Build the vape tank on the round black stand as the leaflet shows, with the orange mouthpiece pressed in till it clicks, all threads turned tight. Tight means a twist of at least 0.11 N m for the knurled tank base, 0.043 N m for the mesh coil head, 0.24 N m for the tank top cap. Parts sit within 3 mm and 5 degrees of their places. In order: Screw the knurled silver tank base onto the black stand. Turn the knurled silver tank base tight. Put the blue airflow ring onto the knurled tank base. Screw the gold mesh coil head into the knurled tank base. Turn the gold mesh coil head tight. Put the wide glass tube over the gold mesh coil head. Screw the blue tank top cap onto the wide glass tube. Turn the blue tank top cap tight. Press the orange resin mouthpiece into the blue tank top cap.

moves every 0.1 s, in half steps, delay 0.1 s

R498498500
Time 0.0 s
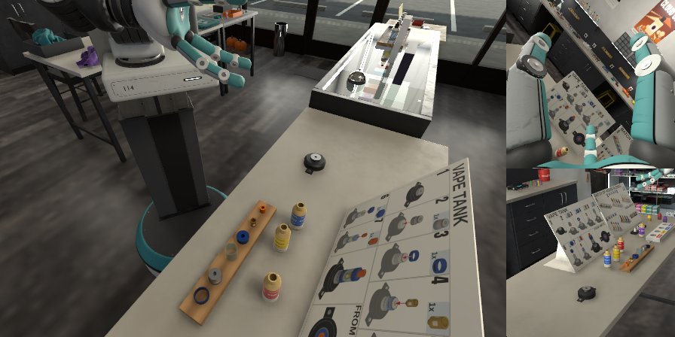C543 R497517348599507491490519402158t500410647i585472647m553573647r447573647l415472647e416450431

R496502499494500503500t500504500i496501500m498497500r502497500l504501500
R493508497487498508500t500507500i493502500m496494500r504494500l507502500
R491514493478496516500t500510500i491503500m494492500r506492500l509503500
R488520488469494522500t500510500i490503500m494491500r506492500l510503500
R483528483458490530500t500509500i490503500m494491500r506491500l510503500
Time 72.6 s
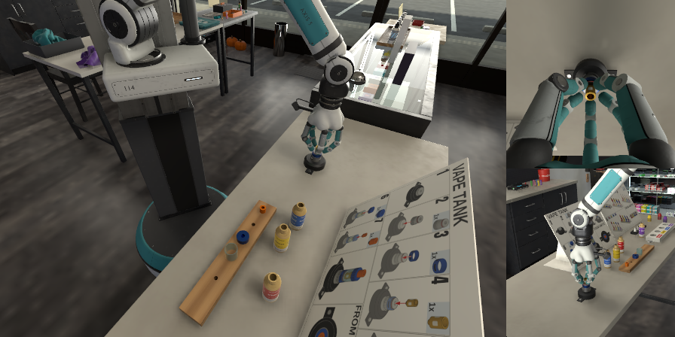C543 R554617402500600500598500520026t500479647i520493646m512517647r488516647l481493646e482485422

R498496502500394500500
R498498500500396500500
R498498500500396498500
R496498501500400498500
R496498501500408500500
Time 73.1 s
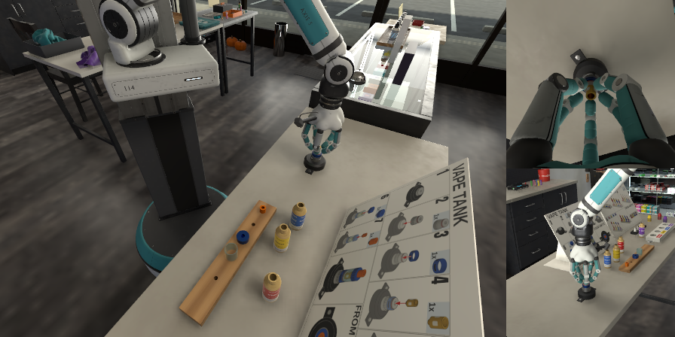C543 R555617402500600500538500593026t500479647i520493646m512517647r488516647l481493646e482485422

R496498501500432500500
R498498502500468500500
hold
hold
hold
Rt500504500i497501500m497496500r503497500l503501500
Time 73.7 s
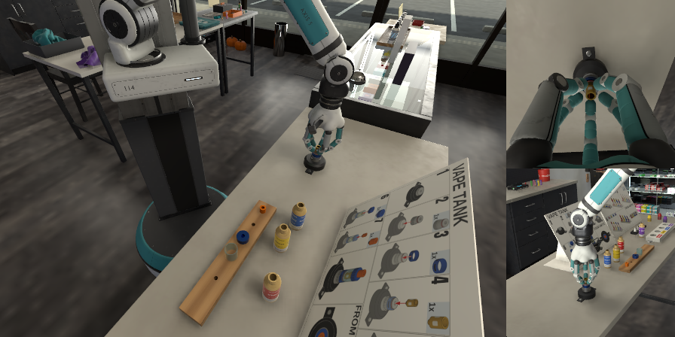C543 R555617402500600500499500600026t500479647i520493646m512517647r488516647l481493646e482485422

R496496501500502500500t500505500i496502500m497495500r503495500l504502500
R496496501500504500500t500505499i496502500m496495499r504495499
R498498500500506500500t500505500i495502500m496495499r504495499l504502500
R498498500500510500500t500505500i495501500m496495500r504495500l504501500
R498498500498520500500i495501500m500499500r500499500l504501500
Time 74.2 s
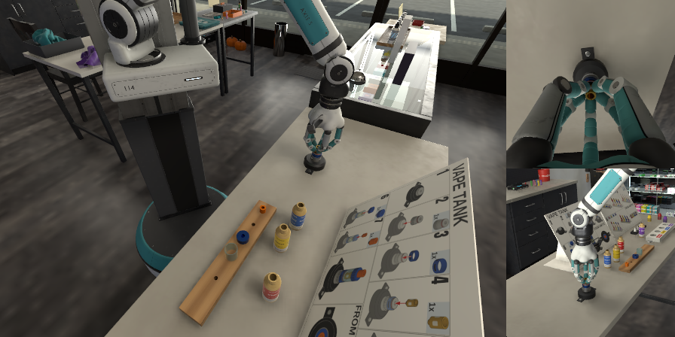C543 R554617402500600500503500600013t500485647i515495647m509512647r492512647l485495647e482485422

R498498500498546498500t500499499i499500499m500500499r500500499l505501500
R498500500500572498500t500505497i494502496m495493495r504493495l505502497
R496500501500590500500t500509495i488504493m491488492r508488492l510503493
R496498501500600500500t500512493i484506490m488485489r510485490l514504490
R496498503500604500500t500511494i485505491m489486490r510486491
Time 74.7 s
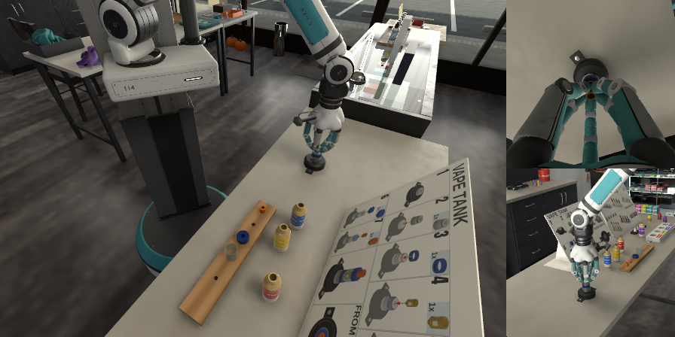C543 R554617402500600500558500581011t500486647i514496646m508511647r492511646l488496646e482485422

R496498501500604500500r510487491l513504492
R498496500500604500500
R498498502500604500500m489487491
R496498503500604500500
R496496503500606498500
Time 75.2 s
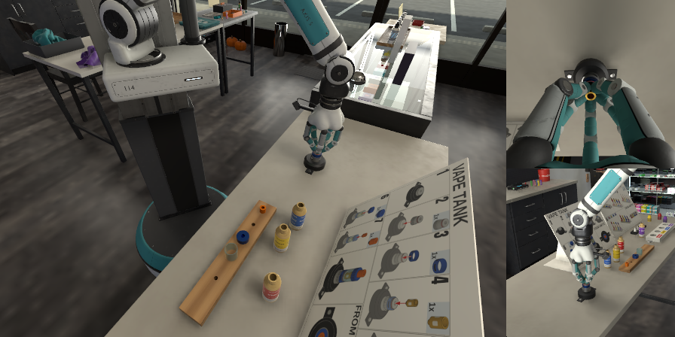C543 R554617401499600500600501497010t500486646i513496646m508510647r493510647l488496646e482485422

R498498502500606498500
R498498502500604500500
R498498502500604500500
R498498502500606500500
R498498502500606500500
